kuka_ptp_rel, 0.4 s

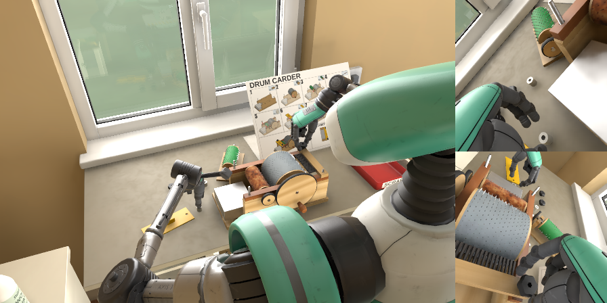R joints 69 31 -53 59 90 -78 -57, 603 -165 985, -1 -1 -100, 26 97 -1, 5, tips -3 32 124, 31 61 126, 7 44 71, -9 40 63, -22 39 57. L joints 44 44 -47 93 43 -61 22, 570 204 895, 0 3 -100, -96 27 1, 30, tips 15 -25 124, 23 -69 125, 6 -69 125, -10 -40 66, -21 -39 60. Torso joints 316. Base. Camera -215 330 1655, 77 -23 -59, -32 -95 -5

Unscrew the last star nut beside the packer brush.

R: GRIP(17.8)
R: SET_thumb({thumb_x 17.3, thumb_y -7.1, thumb_z -0.8})
R: SET_index({index_x -16.7, index_y 7.2, index_z 0.0})
L: GRIP(29.6)
